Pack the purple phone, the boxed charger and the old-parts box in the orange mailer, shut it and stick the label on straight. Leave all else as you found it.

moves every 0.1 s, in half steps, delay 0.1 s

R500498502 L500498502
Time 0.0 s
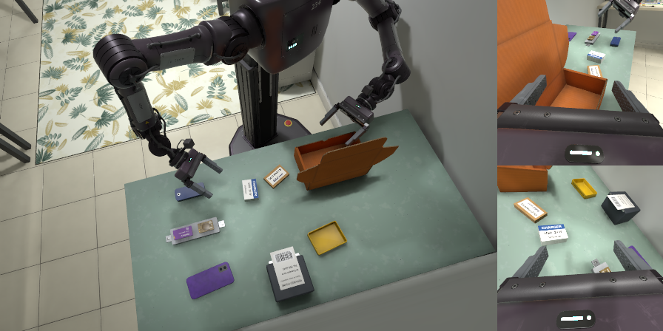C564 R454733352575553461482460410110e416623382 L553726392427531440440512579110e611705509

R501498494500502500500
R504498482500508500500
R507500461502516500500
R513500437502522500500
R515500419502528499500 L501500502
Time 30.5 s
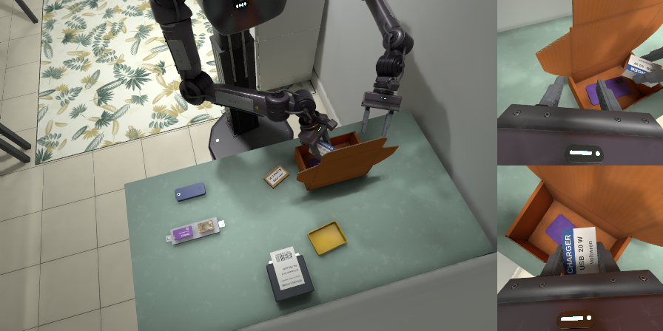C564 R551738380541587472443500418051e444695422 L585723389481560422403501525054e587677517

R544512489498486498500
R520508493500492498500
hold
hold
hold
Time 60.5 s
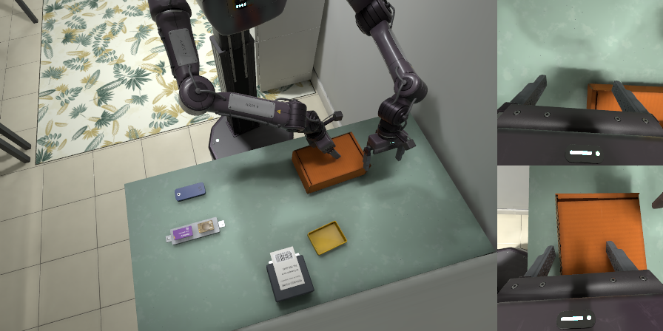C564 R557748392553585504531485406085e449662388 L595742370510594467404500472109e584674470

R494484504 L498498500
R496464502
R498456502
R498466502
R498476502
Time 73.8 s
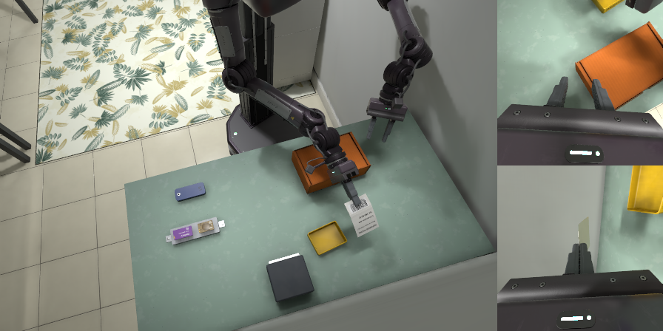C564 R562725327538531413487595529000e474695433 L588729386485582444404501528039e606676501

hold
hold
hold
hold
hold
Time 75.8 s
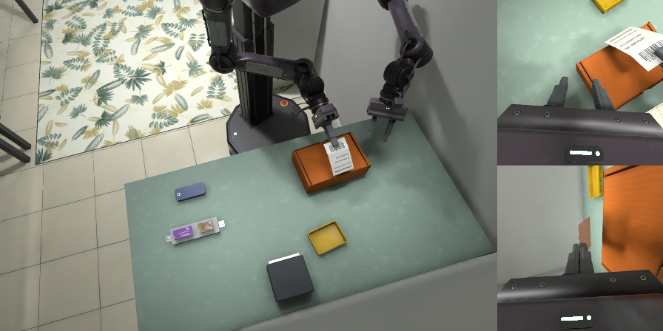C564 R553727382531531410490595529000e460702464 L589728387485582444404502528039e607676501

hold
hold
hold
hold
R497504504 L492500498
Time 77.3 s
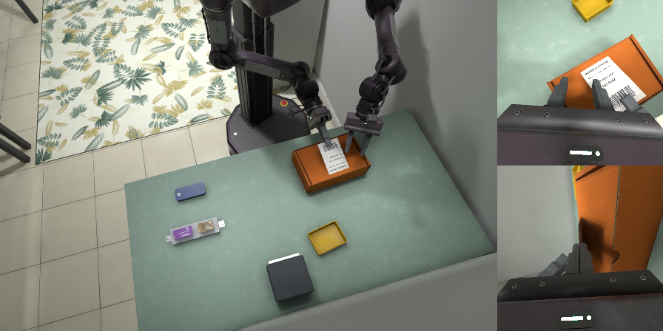C564 R551741388530531410490595529000e460702467 L568735376485582444404502528039e595679489

R497510505 L454524486
L459524489
R500500502 L463524490
L475524495
L484520497
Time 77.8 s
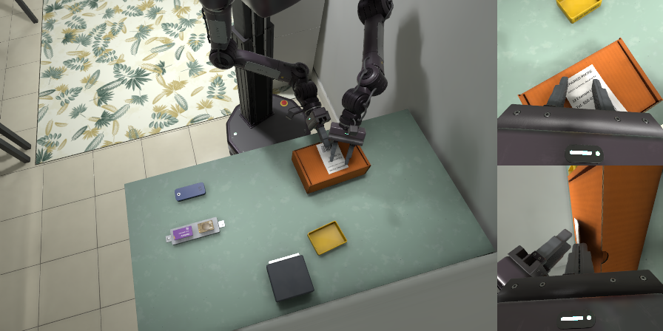C564 R551743389530531410490595529000e460702467 L557742372485582444404502528039e589679485

L492518500
L498514502
L502510502
L501510504
hold
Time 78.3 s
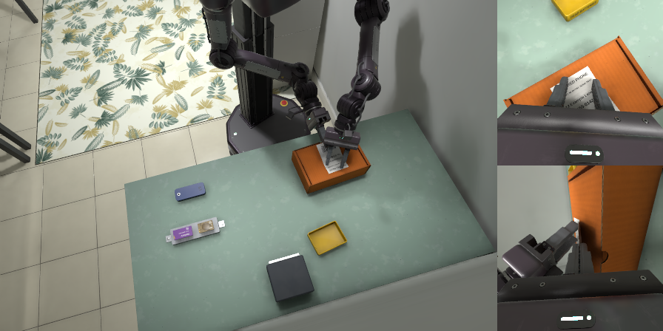C564 R551743389530531410490595529000e460702467 L555746371485581443404502528039e587680484

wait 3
R502498502
hold
hold
R502498502500500500514
hold
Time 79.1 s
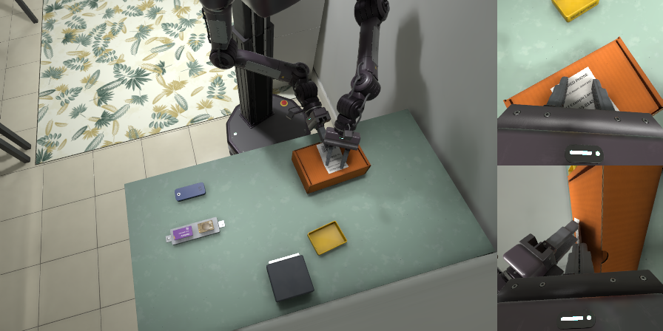C564 R551743389530531410490595529000e461702467 L555746371485581443404502528039e587680484

hold
hold
hold
hold
R499500504
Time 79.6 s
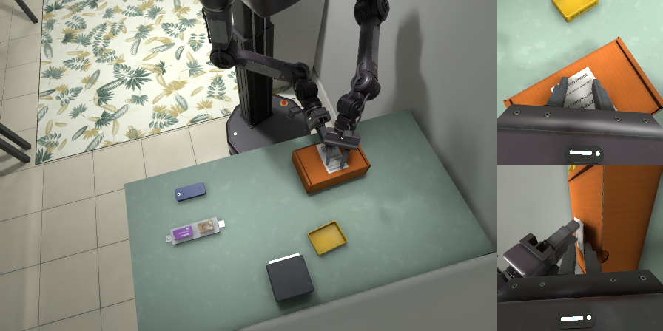C564 R551743389530531410490595529014e461702467 L555746371485581443404502528039e587680484

R496498507
R493496515
R489496522
R478492526500500500508 L501506506
R464484525 L501502506
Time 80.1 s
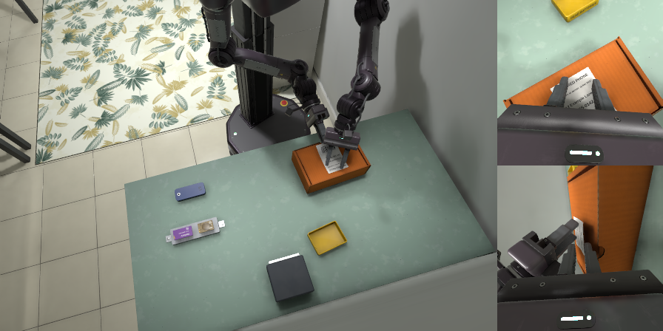C564 R549742393530531410490595529014e457702470 L555746371485581443404502528039e587680484

R450476522500500500521 L499496512
R437468519 L498488520
R431466518498500500532 L492482529e510514522
R433468517 L485484540e509518533
R446474513500500500536 L484492546
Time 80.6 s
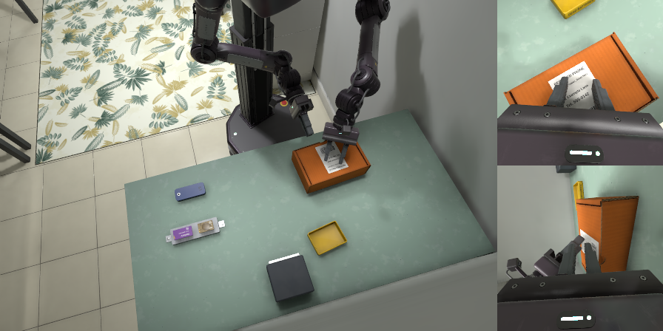C564 R534735398530531410490595529014e443699472 L554744376485582444404502528039e589681488

R464482507 L487498544
R481490504 L488506536
R493496503 L493510523
L497514514
L499516506
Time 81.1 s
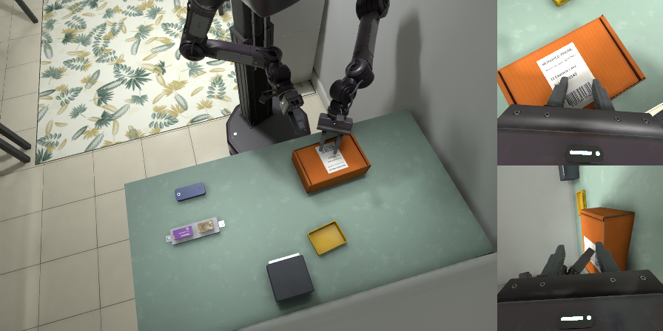C564 R527732399530531410490595530050e434695472 L551745385485582444404502528039e592685496

L500514502
R500498502 L500508502
L500510502
hold
hold
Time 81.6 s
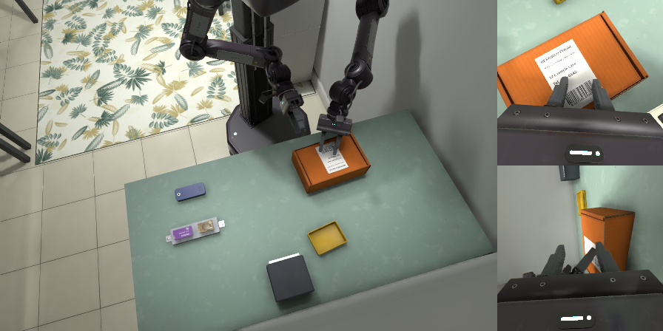C564 R527732399530531410490595529050e434695472 L551747385485581443404502528039e591685496

hold
hold
R498500500
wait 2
R500500500
hold
L500508502
L500502502
L499492504
L501470515
L504450529500500500511
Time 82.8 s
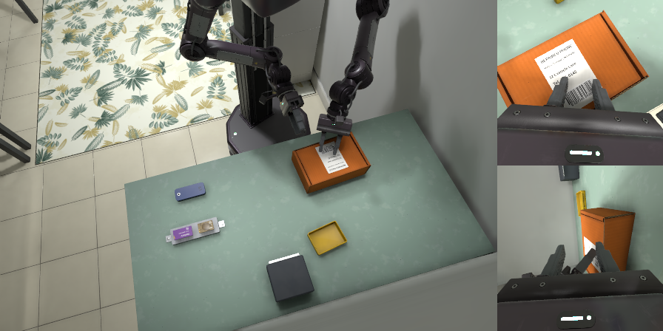C564 R527732399530531410490595530050e434695472 L551745386485582444404502528039e592685497

L511440553
L518438571500500500521e529506555
L518442577e527506559
L517448575e526502552
L513460556
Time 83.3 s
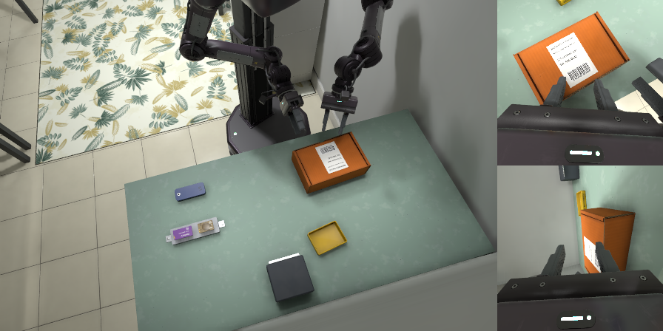C564 R527732399530531410490595529050e434695472 L554731400485581444404502528053e599686508

L507476534
L503488517
hold
hold
hold
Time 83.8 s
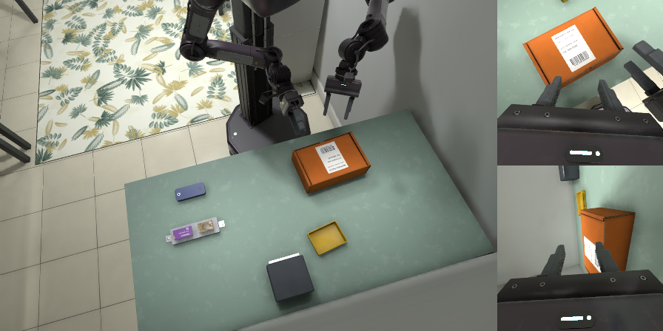C564 R527732399530531410490595529050e434696472 L557725409485582444404502528060e602686514

hold
hold
hold
hold
hold
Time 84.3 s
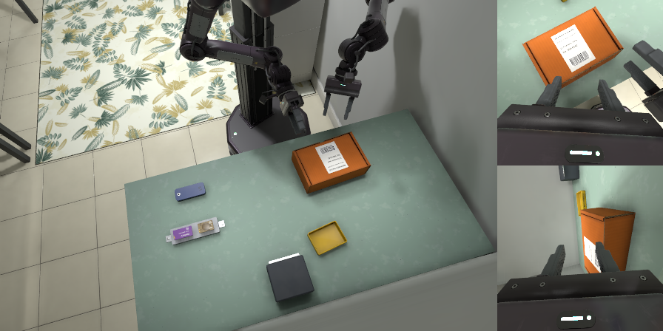C564 R527732399530531410490595529050e434696472 L556725409485582444404502528060e602686514

hold
hold
hold
hold
hold
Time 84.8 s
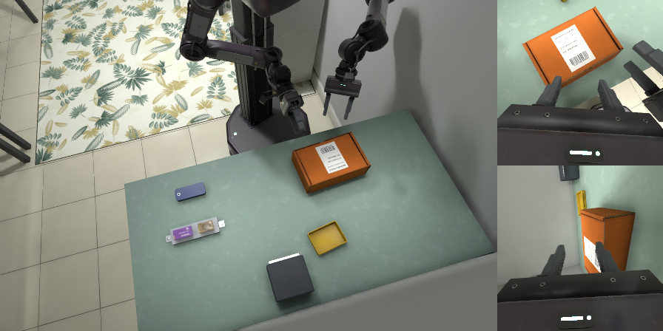C564 R527732399530531410490595529050e434696472 L556725409485582444404502528060e602686514

done
